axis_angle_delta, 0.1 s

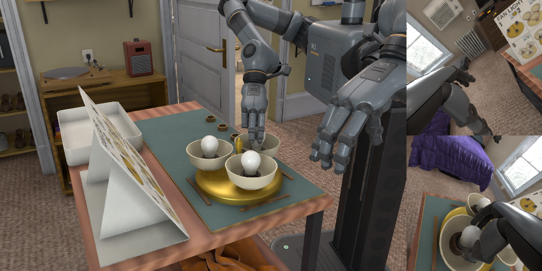R 377 158 124, 1 -1 -100, 34 94 0, 52, tips 17 12 124, 27 81 124, 6 81 125, -13 40 67. L 352 571 278, 0 0 -100, -94 -35 0, 96, tips 17 13 122, 29 -106 123, 6 -107 125, -18 -107 121. Camera 630 1012 518, -11 -90 -41, -99 13 -3

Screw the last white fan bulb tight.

right position: 0.1 0.1 0.1; rotation: 0.03 0.02 1.00 15.3; gripper: 5.2; thumb: 0.0 0.0 0.0; index: 0.0 0.0 0.0; middle: 0.0 0.0 0.0; ring: 0.0 0.0 0.0
left position: 0.0 0.1 0.0
